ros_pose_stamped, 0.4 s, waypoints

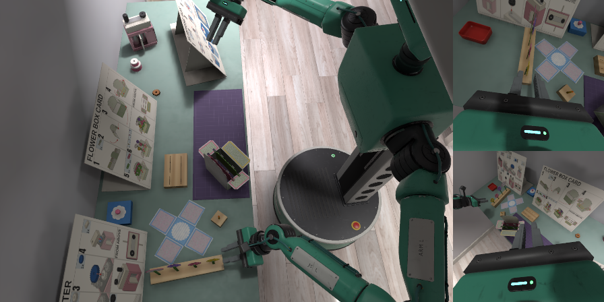R 565 -229 1250, 55 56 -62, 72 -70 0, 13. L 612 366 923, 76 3 -65, 3 -100 -1, 24. Base. Camera 612 540 1989, -4 -45 -89, -99 14 -2
right_pose: {position: {x: 0.5646, y: -0.2295, z: 1.2502}, orientation: {x: -0.829, y: -0.350, z: -0.401, w: 0.170}}
right_gripper: {position: 0.0133}
left_pose: {position: {x: 0.6122, y: 0.3663, z: 0.9230}, orientation: {x: -0.908, y: -0.013, z: -0.419, w: 0.010}}
left_gripper: {position: 0.0240}
base: {forward: 0.0000, left: 0.0000, turn_left: 0.000}

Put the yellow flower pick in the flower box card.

right_pose: {position: {x: 0.5651, y: -0.2295, z: 1.2500}, orientation: {x: -0.829, y: -0.350, z: -0.401, w: 0.170}}
left_pose: {position: {x: 0.6434, y: 0.3673, z: 0.8873}, orientation: {x: -0.911, y: -0.006, z: -0.413, w: 0.014}}
base: {forward: -0.0001, left: 0.0001, turn_left: 0.000}
